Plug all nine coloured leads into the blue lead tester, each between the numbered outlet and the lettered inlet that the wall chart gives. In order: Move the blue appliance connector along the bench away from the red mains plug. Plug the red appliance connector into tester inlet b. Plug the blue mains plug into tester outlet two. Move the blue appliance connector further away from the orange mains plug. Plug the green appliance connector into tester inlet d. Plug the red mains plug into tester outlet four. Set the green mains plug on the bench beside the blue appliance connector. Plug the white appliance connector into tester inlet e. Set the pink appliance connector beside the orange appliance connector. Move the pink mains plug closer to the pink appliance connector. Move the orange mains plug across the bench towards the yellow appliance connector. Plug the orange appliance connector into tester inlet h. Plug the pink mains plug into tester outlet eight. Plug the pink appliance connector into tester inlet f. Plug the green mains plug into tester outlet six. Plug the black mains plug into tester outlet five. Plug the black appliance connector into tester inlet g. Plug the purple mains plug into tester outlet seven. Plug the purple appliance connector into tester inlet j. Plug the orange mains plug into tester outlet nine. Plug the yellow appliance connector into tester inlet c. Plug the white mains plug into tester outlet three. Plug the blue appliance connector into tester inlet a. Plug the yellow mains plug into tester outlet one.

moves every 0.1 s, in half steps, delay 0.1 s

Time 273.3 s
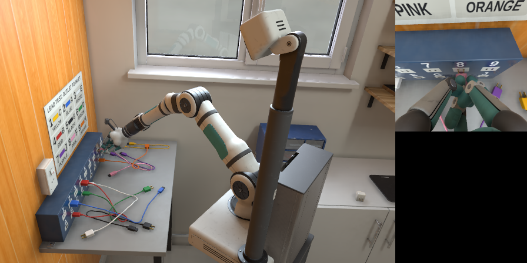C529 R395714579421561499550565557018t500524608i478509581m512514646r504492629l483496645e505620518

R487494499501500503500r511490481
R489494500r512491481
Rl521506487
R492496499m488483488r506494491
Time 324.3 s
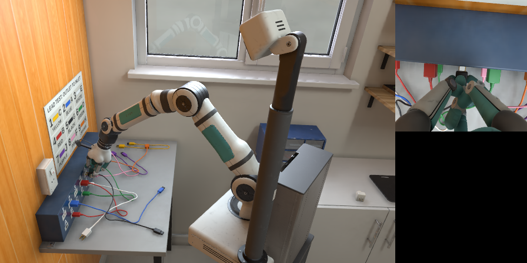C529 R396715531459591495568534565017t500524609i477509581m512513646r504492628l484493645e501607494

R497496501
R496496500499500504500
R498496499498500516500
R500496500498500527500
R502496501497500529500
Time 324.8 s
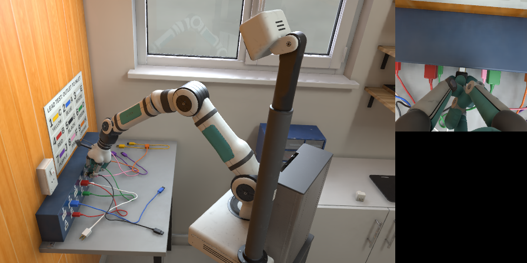C529 R395715531454589494566538565017t500524607i478509581m511514646r504493629l483493646e502606494

R502496501497502529500
R502496501498502527500
R501496503498500523500
R501498503498500523500
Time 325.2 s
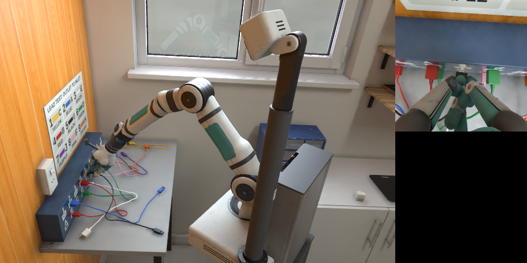C529 R395714530437577494557552564018t500524608i477509581m510515646r504493628l483494646e505604495

R502498501498500523500
R503498499497500525500
R502496501497502525500
R497496501498502516500
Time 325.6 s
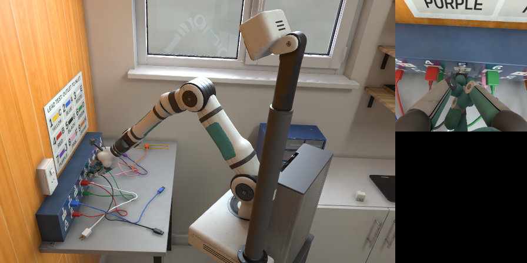C529 R395714531425566492548562562018t500524609i477509581m510515646r504492628l484492646e506604496

R491496501
R487494499r507494489
R487494499r510491484
R489494500r511490481
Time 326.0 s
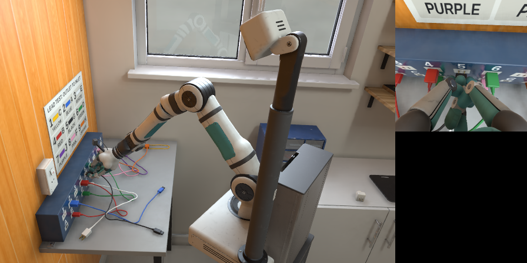C529 R394714531421561493545565561018t500524607i478509581m509515646r504492628l483493646e506604497

Rr511490481l519507488
Rr511491481
Rm489483488
Rm500500498r503497496l501500498
Rm506509499l490497499
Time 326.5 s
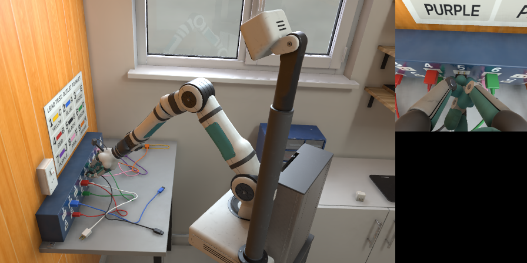C529 R394714531421561493545565561019t500524608i477509580m508516646r506492626l482494646e506605497

Rl490497499
Rm508509500r505496494l489496499
Rm503501501r504496494l498499501
Rm503498503r504496494l503501502
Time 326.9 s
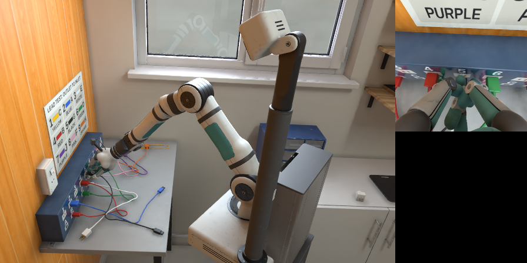C529 R392713530421561492544565562024t500524608i478509581m513523644r504492628l472491644e505605497

Rm499491502l509503501
Rm497489501l505502501
Rm498495500l502501500
Rm500502500
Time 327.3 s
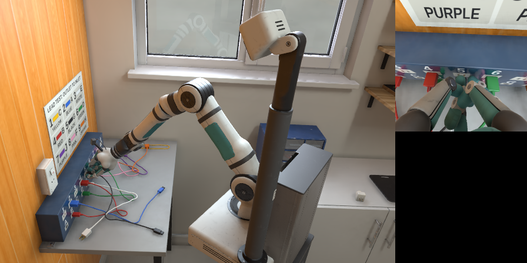C529 R393713531421561493544565561019t500524609i477509581m513515647r504492628l478493646e505605497

Rm501505499l499500500
Rm501504500
hold
R504498500
R513500499501502496500
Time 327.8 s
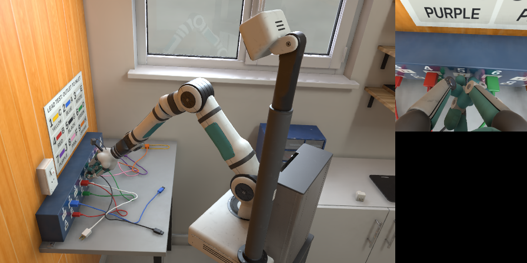C529 R393713531421561493544565562022t500524610i477509581m514519647r504492628l477493646e505605497

R522504500501504492500
R525506501502506490500
R527508502502506488500
R526508499502506488500
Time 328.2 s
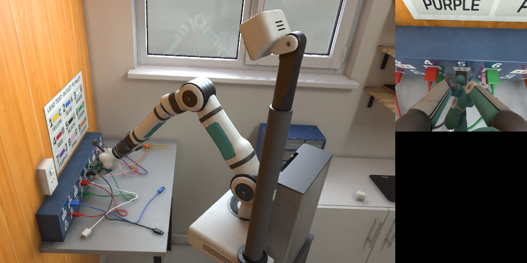C529 R396715531424565495549562561022t500524608i477509581m514519647r504492628l477493646e507603496

R525508501502506488500
R517506500
R506500500501502498500
hold
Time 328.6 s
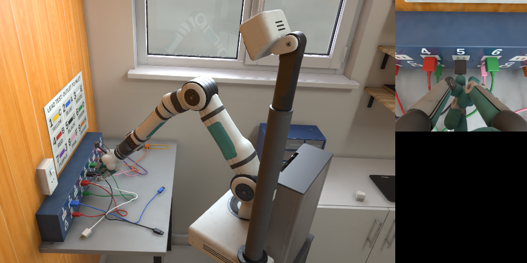C529 R401717531429570499556557560022t500524610i477509581m514519647r504492628l477493646e508601494

hold
Rm494492500l510503500
Rm489485492l517505493
Rm487482488l521507488
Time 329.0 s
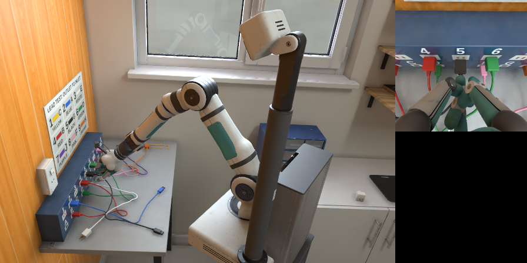C529 R401717531429570500556557560020t500524608i478509581m513518647r504492628l479493647e508601494

Rm488483486l520507486
Rm489484485l518507485
Rm488485484l518507484
hold
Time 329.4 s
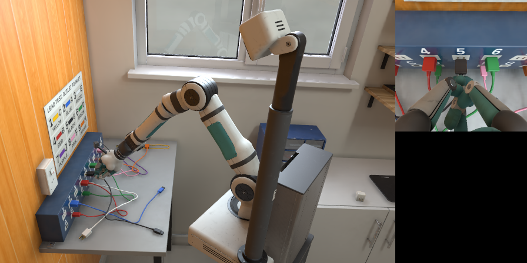C529 R401717531429570500556557560011t500524609i477509581m505505640r504492628l493496640e508601494

Rm487486484
Rl517508484
hold
hold
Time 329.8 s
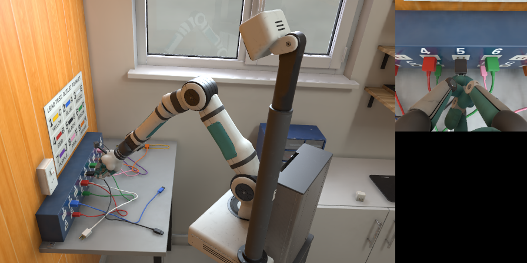C529 R401717531429570500556557560011t500524608i477509581m505504639r504492628l494495640e508601494

R496496500m487486484
R487494499
R483494500l517509484
R478494500m488486484r504496494l516510484
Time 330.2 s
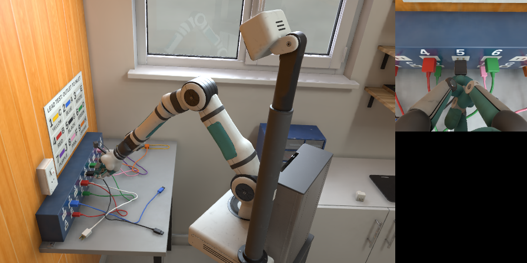C529 R400717531429571500557557559010t500524607i478509581m505504639r504492628l493495639e508602494

R472494500l516510484
R468494498l516510484
R466496500m492483484l517508485
R468494500m495481484
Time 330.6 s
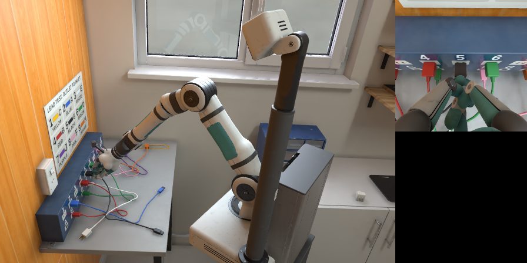C529 R397716531429571499557557559011t500524608i477509581m501508638r504493628l490500638e506603494

R463492501l516504488
R459492501l516503489
R453492499
R451494500
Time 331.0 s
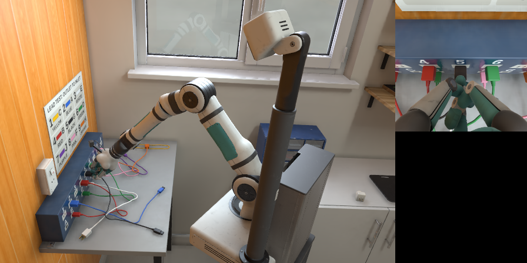C529 R396716531430571499557557559015t500524607i478509581m497513636r504493629l486505636e505604495

R452494501
R460496499
R477498500
R496500500
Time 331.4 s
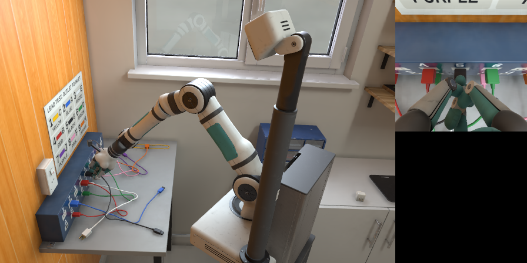C529 R395716531431572499558556559018t500524609i477509581m494517635r504492628l483509635e504604495

R513502499
R523502500
R517498500m495479485l515503490
Rm494481485l513505490
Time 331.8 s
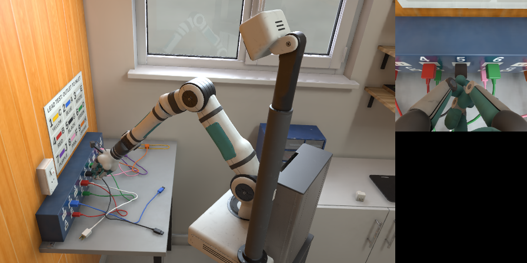C529 R397717531429571499557557560012t500524607i477509581m502508637r504492628l490500637e506603494

R507494498m493483485
hold
Rm499496502l502500504
Rm511513510l487495509
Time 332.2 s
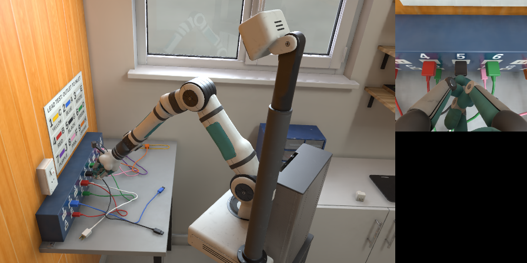C529 R398717531429570500556557560011t500524608i477509581m503506637r504492628l491497637e507602494

Rl486495508
hold
hold
hold
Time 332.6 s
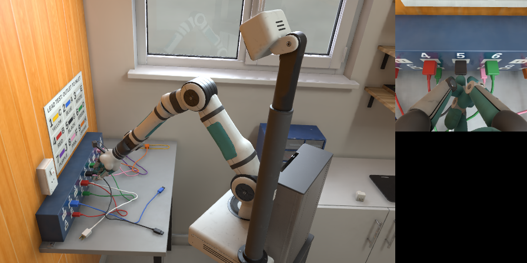C529 R399716531429570500556557560020t500524608i477509581m513518646r504492629l479493646e507602494

hold
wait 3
R504496500500498500500
R507494498500496500500
R510494495500492500500
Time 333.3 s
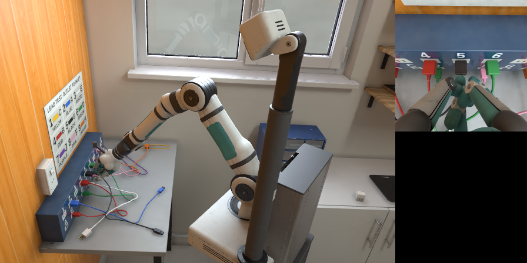C529 R399716531429571499556557560022t500524608i478509581m514519647r504492628l477492647e508602494

R514494492500486500500
R519494490499482502500
R522494487499480502500
R525494486500476500500
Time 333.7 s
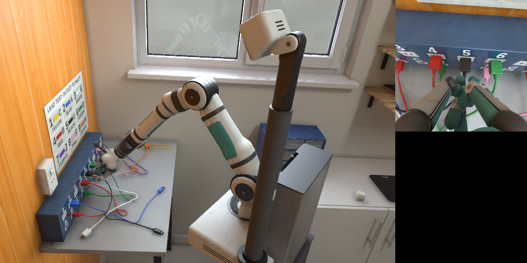C529 R401716529429570492550557565022t500524609i477509581m514519647r504492628l477492647e509601495

R526492482500472500500
R529494481500468500500
R532494478498464499500
R535496475498462499500m498499499
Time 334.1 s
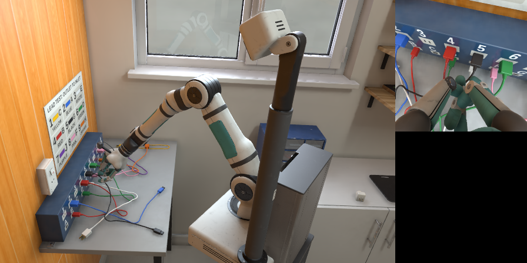C529 R407715525432570478535557574023t500524609i477509581m516521648r504492628l477492647e511601497

R538496474500460500500
R540496475500458500500
R541496473498456499500
R541496473498454499500
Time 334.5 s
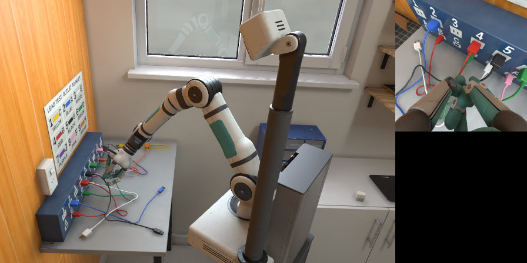C529 R415714518442570459511557581022t500524608i477509581m515520647r504492628l477492647e512601499

R541496471500452500500
R543496467500450500500
R543496465500448500500
R543496465500448500500
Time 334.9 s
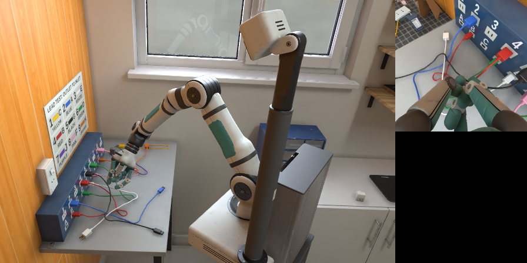C529 R424714511461570441482557580022t500524610i477509581m515520647r504492628l477492647e510603501

R543498465499448497500
R535496471500458496500
R518496486499478497500
R506496496500494500500
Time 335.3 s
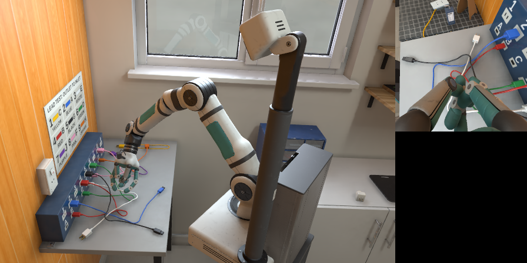C529 R433713503486571431455558568022t500524608i478509581m515520647r504492628l477492647e507605501

hold
hold
Rm499498500l502501500
hold
hold
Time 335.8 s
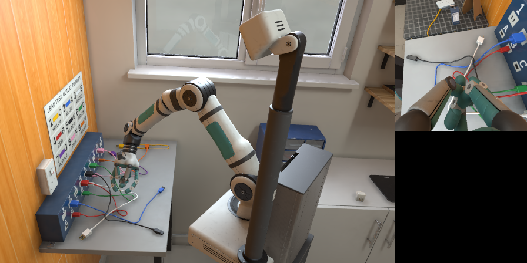C529 R434713503488571430453558567022t500524610i477509581m514519647r504492628l477493647e507605501

hold
hold
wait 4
R496490499500514500500
R491482496498530499500
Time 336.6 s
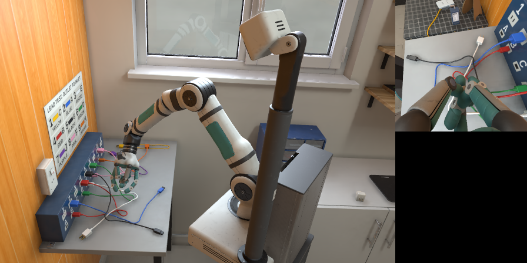C529 R434713503487571431454558568021t500524609i477509581m514518647r504492628l479493647e507605501

R488474493497548497500
R485472490498562495500
R488470482494566493500
R494470476490568492500
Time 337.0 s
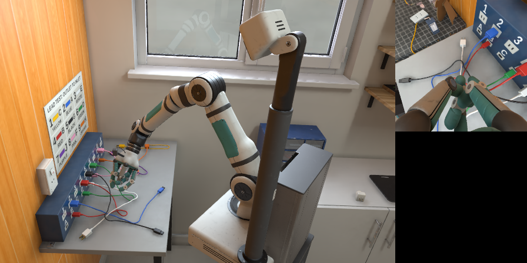C529 R429708501463570439486560579021t500524608i478509581m514518647r504492628l479493647e514598496

R502476473489568489500
R509480471487568489500
R514484469485566488500
R519488469485566488500
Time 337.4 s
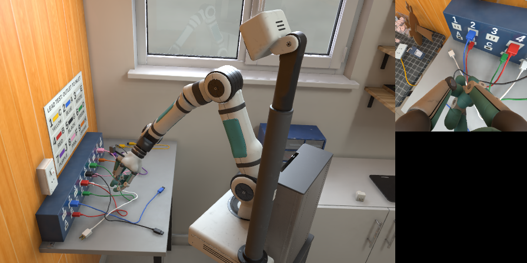C529 R429703495442570458531567568021t500524609i477509581m514518647r504492628l479493647e526589485

R522492472483566489500
R523494473481566488500
R525498473481566488500
R526500476481564488500
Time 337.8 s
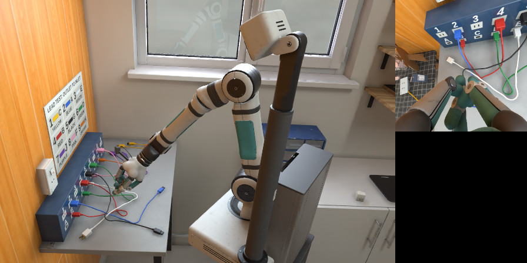C529 R433702489433571481564569534021t500524608i478509581m514518647r504492628l479493647e538584474

R528502479478564489500
R528504479478564489500
R528504479478564489500
R524504482478564491500
